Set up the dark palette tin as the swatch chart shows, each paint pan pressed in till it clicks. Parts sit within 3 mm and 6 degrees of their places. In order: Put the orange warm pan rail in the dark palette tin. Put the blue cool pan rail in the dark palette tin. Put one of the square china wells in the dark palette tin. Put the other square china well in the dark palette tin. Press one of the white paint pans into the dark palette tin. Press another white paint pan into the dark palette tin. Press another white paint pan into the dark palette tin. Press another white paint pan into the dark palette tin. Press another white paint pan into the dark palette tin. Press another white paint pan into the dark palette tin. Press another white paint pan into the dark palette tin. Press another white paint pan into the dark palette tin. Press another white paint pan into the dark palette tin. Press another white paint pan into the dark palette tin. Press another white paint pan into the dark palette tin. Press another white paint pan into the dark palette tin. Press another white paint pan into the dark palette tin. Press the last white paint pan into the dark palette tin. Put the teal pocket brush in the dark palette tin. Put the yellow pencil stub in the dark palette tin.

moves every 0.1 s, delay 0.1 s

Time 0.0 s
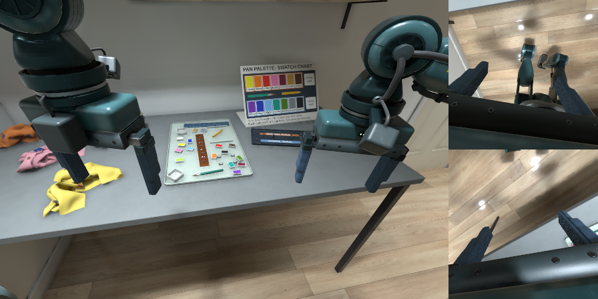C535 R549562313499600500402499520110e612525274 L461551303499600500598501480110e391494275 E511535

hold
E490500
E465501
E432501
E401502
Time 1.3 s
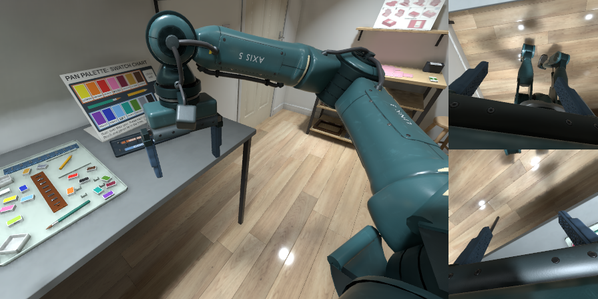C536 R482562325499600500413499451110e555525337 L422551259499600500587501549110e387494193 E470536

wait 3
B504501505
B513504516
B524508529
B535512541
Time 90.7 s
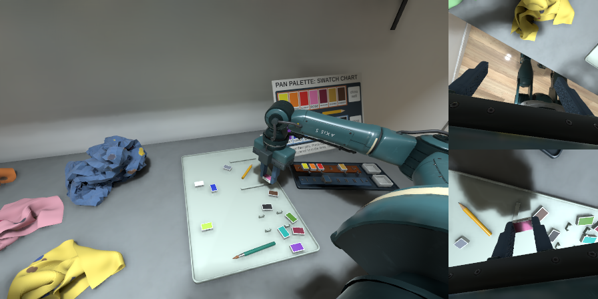C536 R542607363500600500558500418029e602553315 L422552259499600500587501549110e387494193 E470536

R560500523501522500500
R559500523501522500500
R559500523500521499500
R558500523500520499500
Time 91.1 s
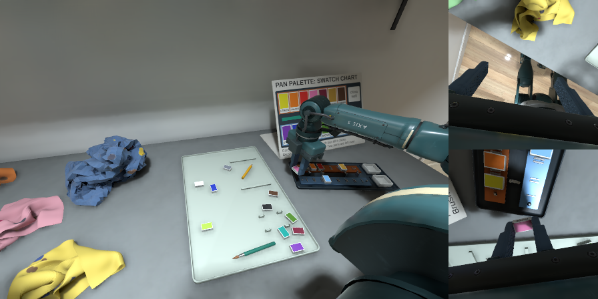C536 R568607372500600500528500404029e609547309 L422552259499600500587501549110e387494193 E470536

R558501522500519500500
R554504521501517500500
R538511515501513499500
R521517508500508499500
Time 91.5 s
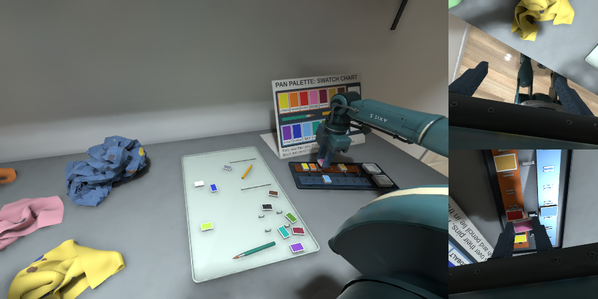C536 R591609381499600500501500400029e609547308 L422552259499600500587501549110e387494193 E470536

R508513503500504499500
hold
hold
R500500500
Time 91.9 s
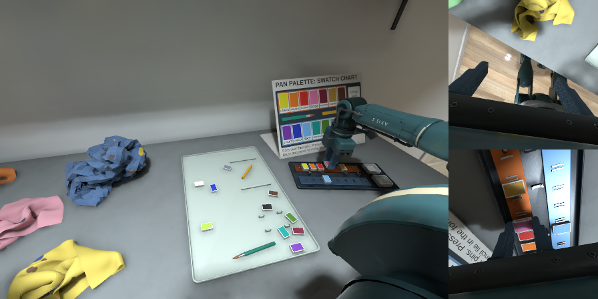C536 R595613382500600500496500400029e608548309 L422552259499600500587501549110e387494193 E470536

hold
R499502500
R499504500
R499505500
R500505500
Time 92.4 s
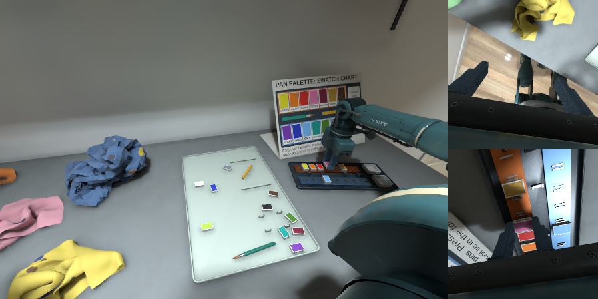C536 R595614382500600500496500400029e608548309 L422552259499600500587501549110e387494193 E470536

R500505500
R500505500
R500506500
R500506500
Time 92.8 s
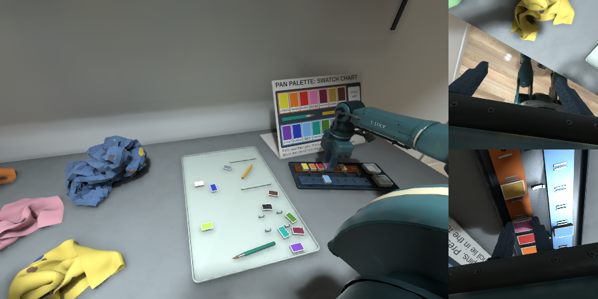C536 R595616382500600500496500400029e608549309 L422552259499600500587501549110e387494193 E470536

R500508500
R500510500
R500512500
R500501501
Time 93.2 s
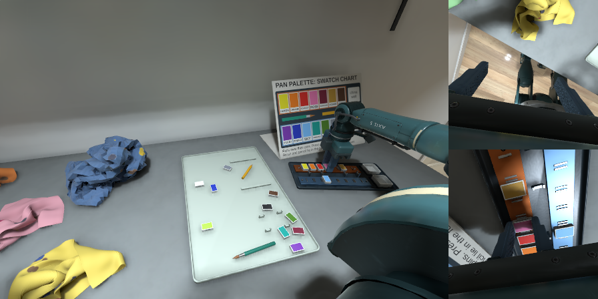C535 R595616383500600501496501400029e608549310 L422552259499600500587501549110e387494193 E470536

hold
hold
hold
hold
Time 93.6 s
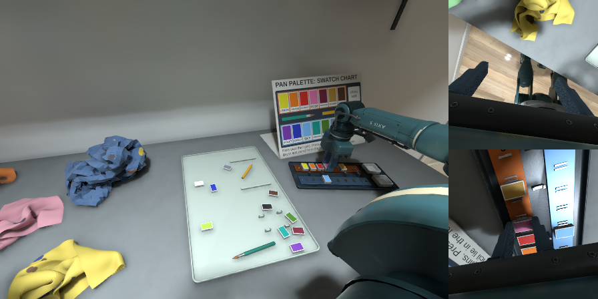C535 R595616383500600500496500400029e608549309 L422552259499600500587501549110e387494193 E470536

hold
R500501500500500500510
R500501500500500500506
hold
hold
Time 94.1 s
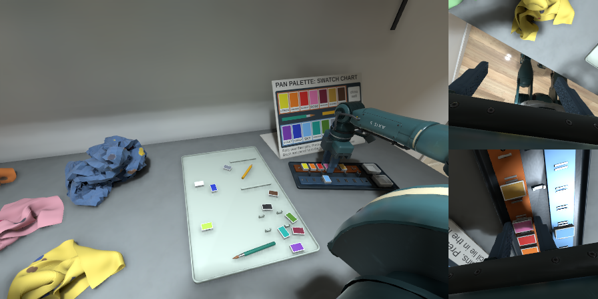C536 R595616382500600500496500400035e608549309 L422552259499600500587501549110e387494193 E470536

R499496500
R499489500
R496483496500496500500
R488483486500488500500
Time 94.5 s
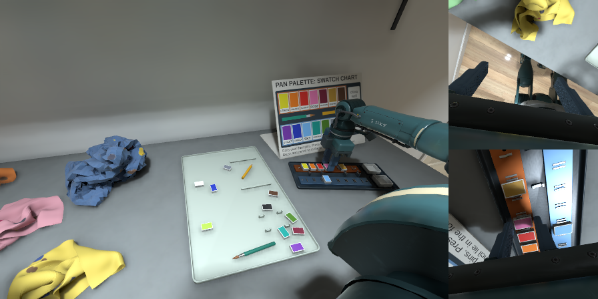C536 R594612382500600500498500400035e609548308 L422552259499600500587501549110e387494193 E470536

R479487477500479500500
R474494471500471500500
R473499470499466500491
R473501471499464501500
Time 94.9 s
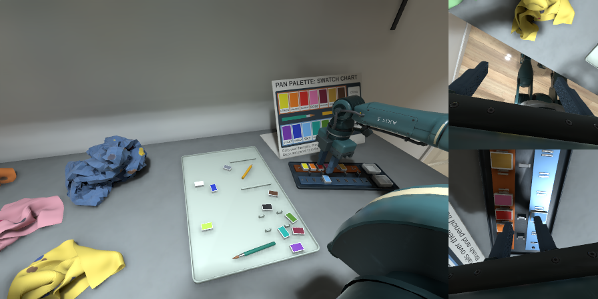C536 R584609371501600500537500407033e613541303 L422552259499600500587501549110e387494193 E470536

R474500473499464501500
R476500473500464501500
R476500473500464501500
R476500474499465500500
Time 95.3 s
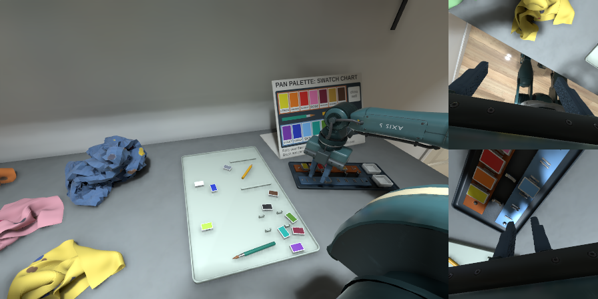C536 R573609359500600501580501440026e615536299 L422552259499600500587501549110e387494193 E470536

R476500475499465500500
R476500475500464500500
R476500474500464501500
R475500473499465501500
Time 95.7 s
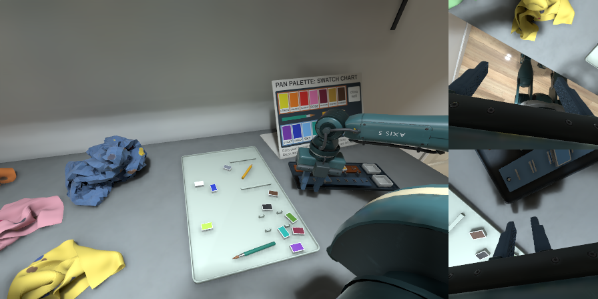C536 R562609348500600501599500489026e615535298 L422552259499600500587501549110e387494193 E470536

R474500472499465500500
R473500471500464500500
R474501472500466500500
R477503475499472500500
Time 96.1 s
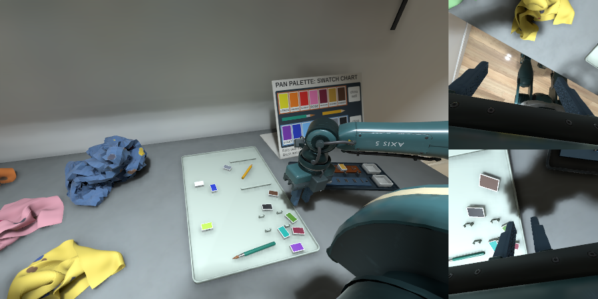C536 R551609336500600501592500540026e615537300 L422552259499600500587501549110e387494193 E470536

R482503481499480500500
R491502491500490501500
hold
hold
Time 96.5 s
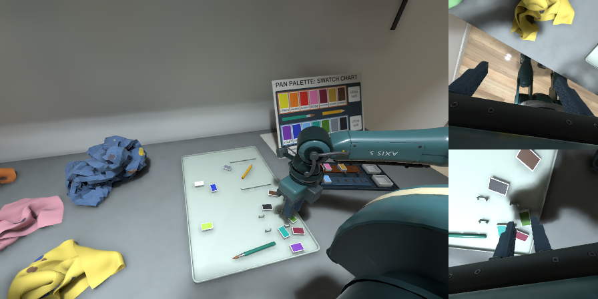C536 R546610331500600500582500557026e614539301 L422552259499600500587501549110e387494193 E470536

hold
R500508502500502500500
R499516503500503500500
R499518503
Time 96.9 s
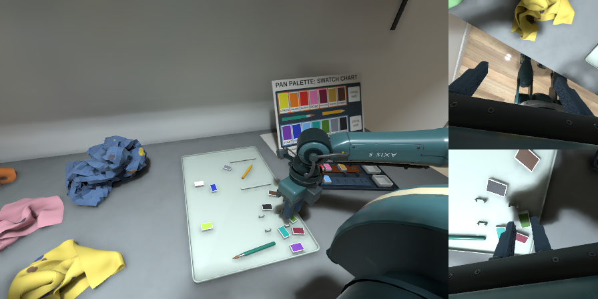C536 R546613332500600500584500555026e613540302 L422552259499600500587501549110e387494193 E470536

R500514501500501500500
R500508500
hold
hold
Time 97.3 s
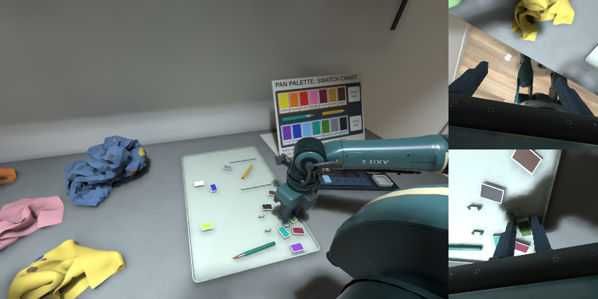C536 R546617332500600500584500554026e613542303 L422552259499600500587501549110e387494193 E470536

R500499500500500500483
hold
R500500500
hold
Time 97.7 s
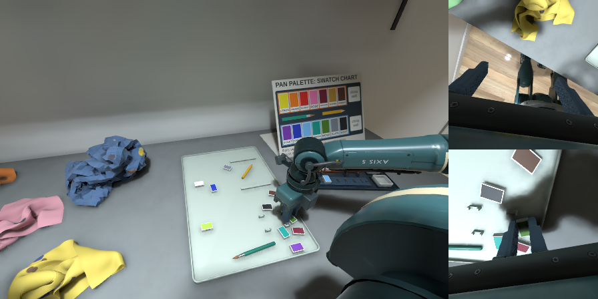C536 R546617332500600500584500554018e613542303 L422552259499600500587501549110e387494193 E470536

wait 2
R500492500
R502484501
R511478508500503500500
R523478516500507500500
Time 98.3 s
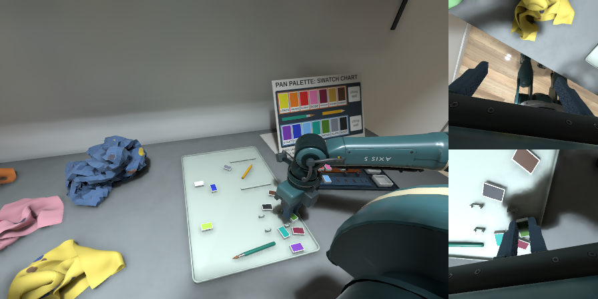C536 R547612333500600500584500554018e614539301 L422552259499600500587501549110e387494193 E470536

R538486525500511500500
R548495531500515500500e507483482
R554500535500517499500e506487485
R554500536500518500500e503492491
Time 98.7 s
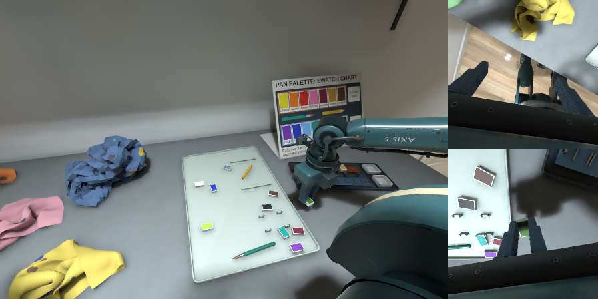C536 R564607344499600500593501537018e617531294 L422552259499600500587501549110e387494193 E470536

R554500536500518499500
R553500536501518499500
R553501535500517499500
R549504532500516500500
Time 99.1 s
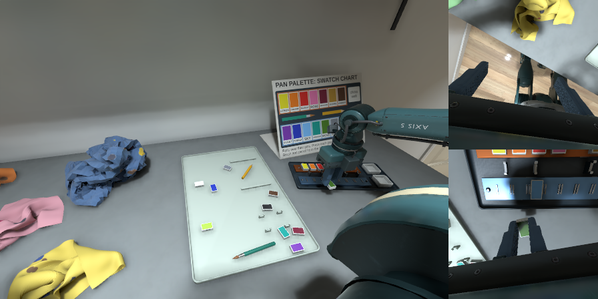C536 R587607359500600500599500511018e617531294 L422552259499600500587501549110e387494193 E470536

R536510524501512500500
R521514514501507499500
R508511506500503499500
R502505502500501499500
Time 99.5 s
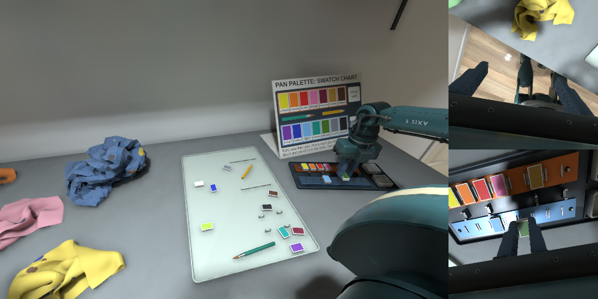C536 R601612368500600500600500496018e616535297 L422552259499600500587501549110e387494193 E470536

hold
hold
hold
R499502500
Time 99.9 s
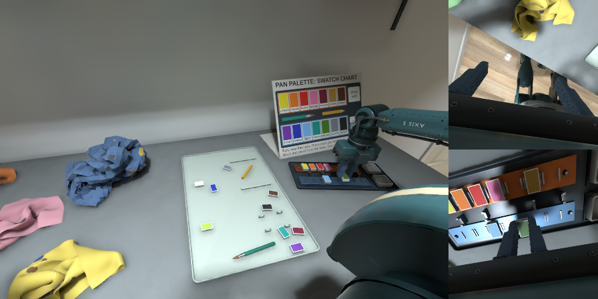C536 R601612368500600500600500496018e616535297 L422552259499600500587501549110e387494193 E470536

R499504500
R500505500
R500505500
R500505500
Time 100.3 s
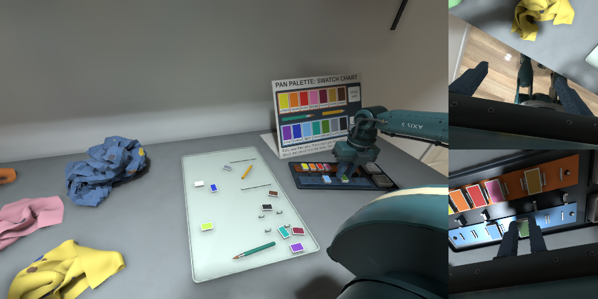C536 R601614368500600500600500496018e615535298 L422552259499600500587501549110e387494193 E470536

R500505500
R500505500
R500505500
R500507500
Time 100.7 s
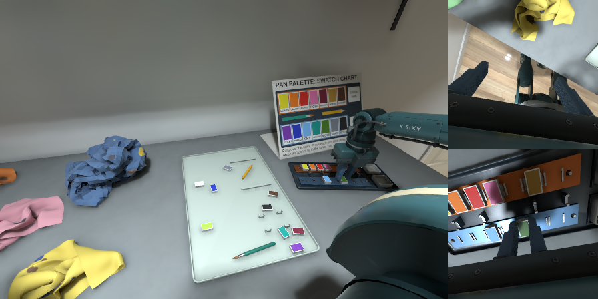C535 R601615368500600500600500495018e615536298 L422552259499600500587501549110e387494193 E470536

R500509500
R499511500
R500501501
hold
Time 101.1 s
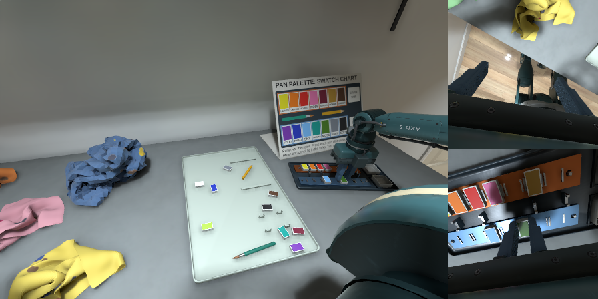C535 R601615368500600500600500495018e615536299 L422552259499600500587501549110e387494193 E470536

hold
hold
hold
hold
R499500499500500500510
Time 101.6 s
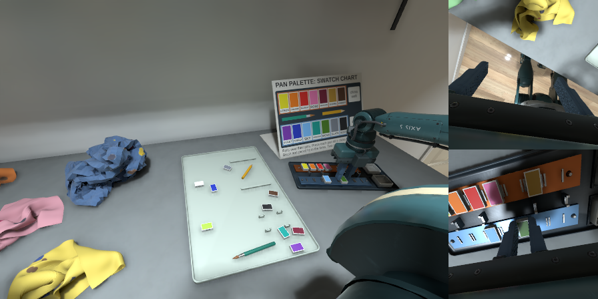C536 R601615368500600500600500496018e615536298 L422552259499600500587501549110e387494193 E470536

R499500499500500500506
hold
hold
R501498500
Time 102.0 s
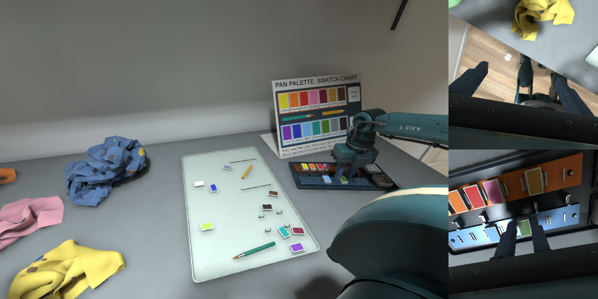C536 R601615368500600500600500496024e615535298 L422552259499600500587501549110e387494193 E470536

R500491500
R497485498500498500500
R486485488499492500500
R475488476498484500500
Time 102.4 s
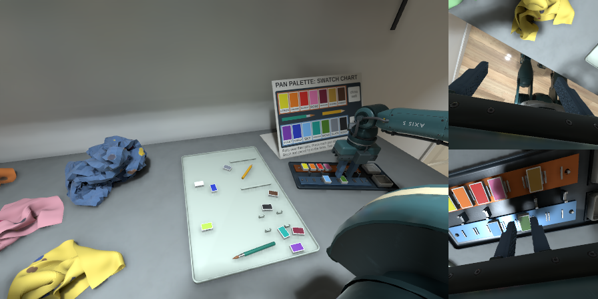C536 R598611366500600500600500501024e616533296 L422552259499600500587501549110e387494193 E470536

R466494468497475500500
R461498464496469500506
R461500464495466499500
R463500465496465499500
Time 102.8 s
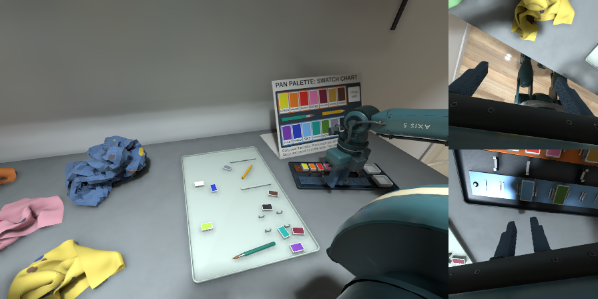C536 R583609352503600495591500542030e617528293 L422552259499600500587501549110e387494193 E470536

R464500466496466498500
R464500466496466498500
R464501467497466498500
R464500467497466497500
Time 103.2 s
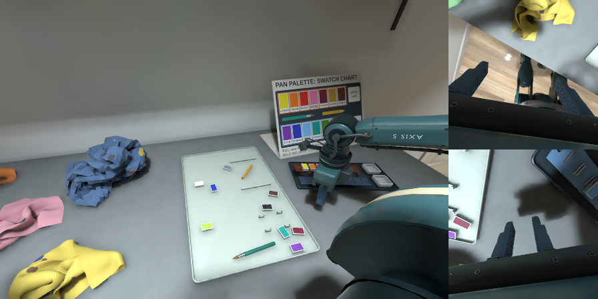C536 R567609337509599494558500581030e616530295 L422552259499600500587501549110e387494193 E470536

R463500466498466497500
R463500467498468497500
R469501473499475497500
R478502481499483498500
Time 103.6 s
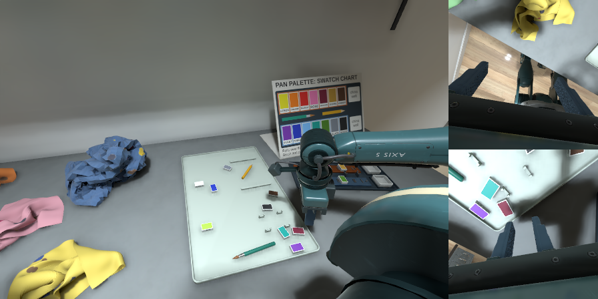C536 R552609324517599498516500599030e613540302 L422552259499600500587501549110e387494193 E470536

R489502490
R497501497500498500500
hold
hold
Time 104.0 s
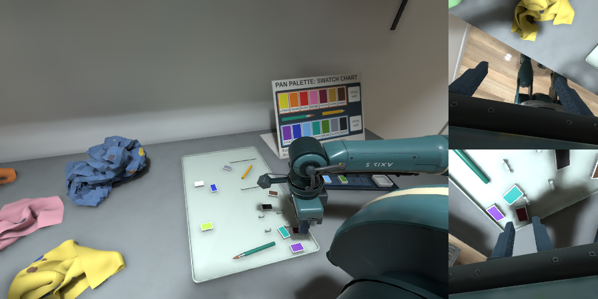C536 R549609321517598499509500600030e612544304 L422552259499600500587501549110e387494193 E470536

R500508499499500500497
R499516498499499500500
R499517499
R500513499
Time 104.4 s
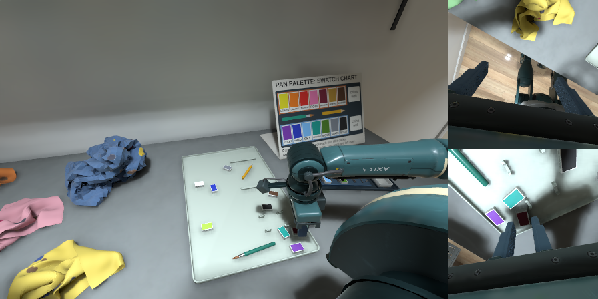C536 R549614321518598498508501600027e611546305 L422552259499600500587501549110e387494193 E470536

R500507500
hold
hold
R500500500501500500482
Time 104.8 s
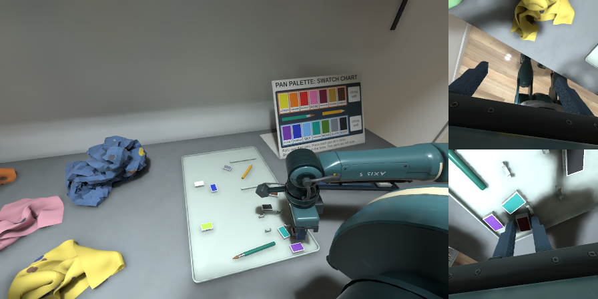C536 R549616321517598498508501600027e611546305 L422552259499600500587501549110e387494193 E470536

hold
R501500500500500500500
hold
R500500500
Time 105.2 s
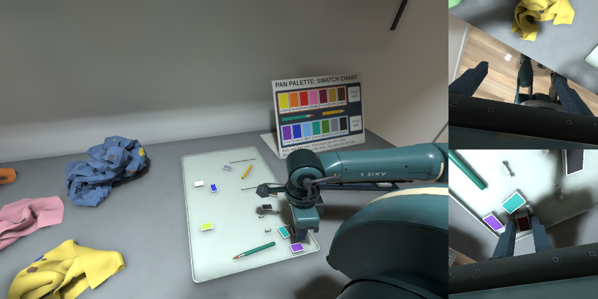C536 R549616321517598499508500600027e611546305 L422552259499600500587501549110e387494193 E470536

hold
hold
hold
hold
